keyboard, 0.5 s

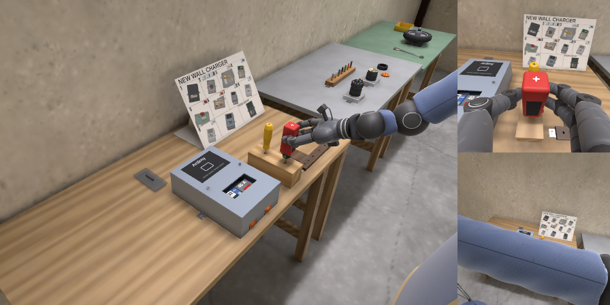R 221 601 900, -66 51 55, 64 0 77, 35, tips 0 -29 175, 15 29 178, -15 29 177. Base. Camera 790, 1 60 80, 100 -2 0

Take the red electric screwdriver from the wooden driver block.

> r26 x15 thumb 0 2 -1 index 0 -3 0 middle 0 -3 -1
